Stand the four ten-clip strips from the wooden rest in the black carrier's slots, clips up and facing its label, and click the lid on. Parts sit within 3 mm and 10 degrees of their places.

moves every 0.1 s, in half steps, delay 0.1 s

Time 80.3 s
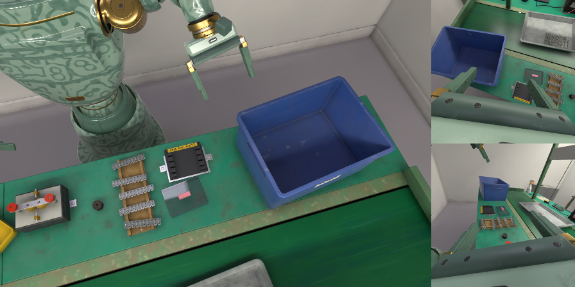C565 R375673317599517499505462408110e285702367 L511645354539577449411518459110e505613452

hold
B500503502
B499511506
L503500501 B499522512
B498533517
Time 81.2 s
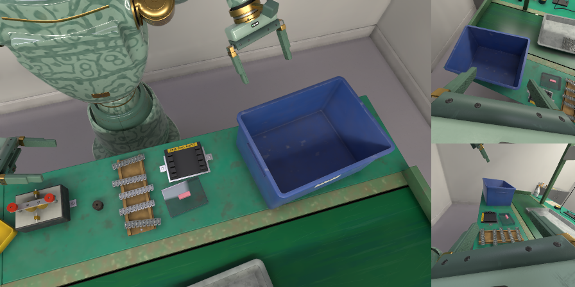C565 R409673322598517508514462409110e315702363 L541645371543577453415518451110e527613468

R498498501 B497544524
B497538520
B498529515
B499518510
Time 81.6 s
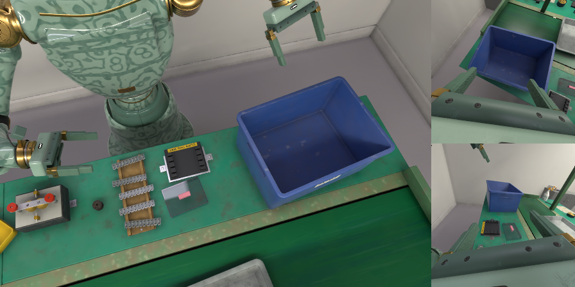C565 R432673327598517514519462410110e336702362 L562645384545577455418517446110e540613480

B500508505
hold
hold
hold
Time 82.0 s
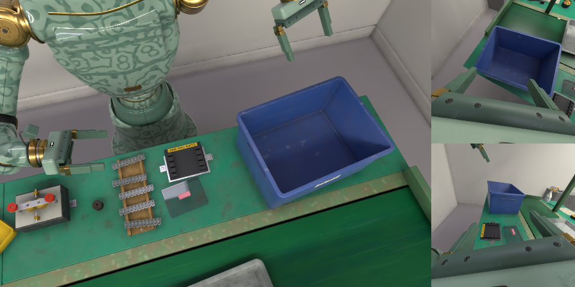C565 R434673327598517514520462410110e338702362 L563645385546577456418518445110e542613481

hold
R500500500500500500460 L506496494493500497460
R498502501501500502460 L512494485489502493460
R498504501500500504460 L521490473480504487460
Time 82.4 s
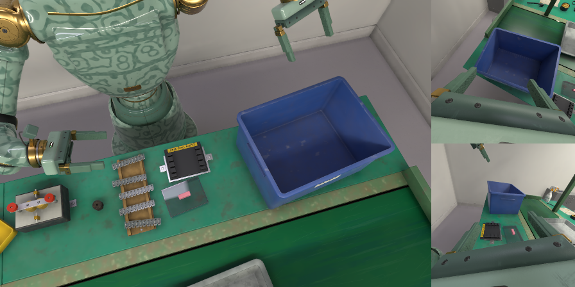C565 R434673327597517514520462410072e338702362 L565644384548574452418517445080e543615482

R500506500499500506464 L529486463473506484460
R500508500502502506500 L530484457469508484460
R499510498503502508500 L529486456468508483483
R499512498501502509500 L526486455468510483500
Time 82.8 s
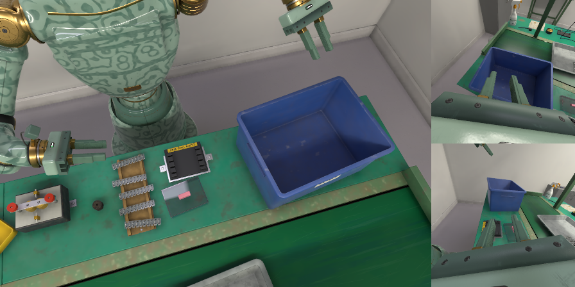C565 R434675327597522514521464409036e337701361 L571641375553555435417515446024e547624482

R497514499502502511500 L525486453466512484500
R498514501503500512500 L523486455467514485500
R497514499501500513500 L521486451470516486500
R499516498501502513500 L516490450471520488500
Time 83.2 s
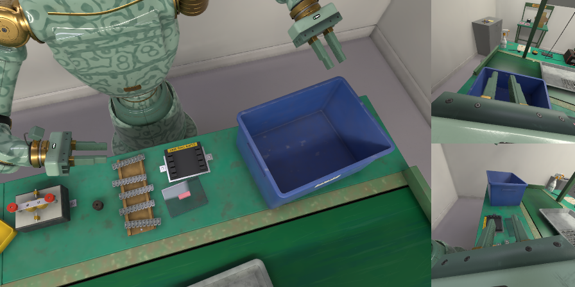C565 R434678327594530514524467408036e336699360 L576639364550533420413512451024e550631480

R499516498501502513500 L512490448471522488500
R497516499503502512500 L506492449471522488500
R497516499503502512500 L499494449474524488500
R497516499501502513500 L490496447477528491500
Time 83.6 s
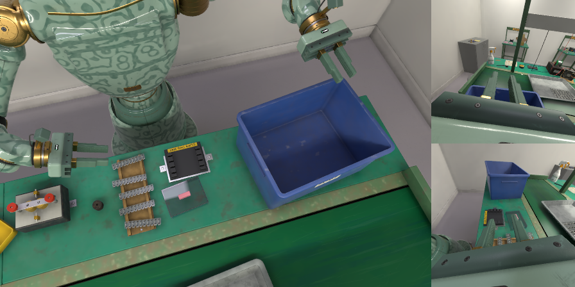C565 R434682326591539513525471408036e334696358 L578637352537511408407511465024e553638475

R497516499500502512500 L483498447482530490500
R497516499502502511500 L471502450485532491500
R497514499503502512500 L461506449487534491500
R496514498501502513500 L451510453490536492500
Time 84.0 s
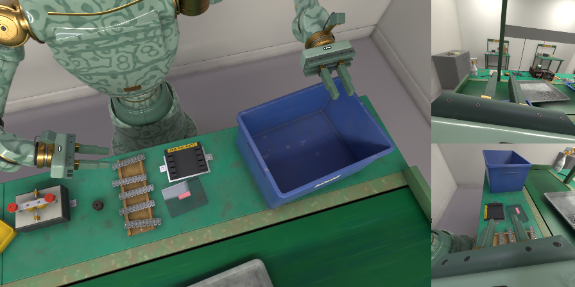C565 R433685326588547512526475407036e333694356 L572638341513498401402515487024e558644467

R497516499501502513500 L443514455495536492500
R497516499501502513500 L432520460499536491500
R497516499503500512500 L425524467503536493500
R496516498503502512500 L416530472507536493500
